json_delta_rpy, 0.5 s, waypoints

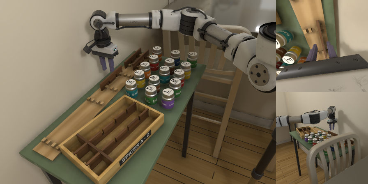R 862 -33 87, 0 -1 -100, 100 4 0, 32. Base. Camera 297 578 585, 44 -65 -62, -86 -51 -7

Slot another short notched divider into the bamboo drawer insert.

{"arm": {"position": {"x": 1.3, "y": 0.4, "z": -52.2}, "rotation": {"roll": 0.0, "pitch": -0.1, "yaw": 0.0}, "grip": 0.00}}
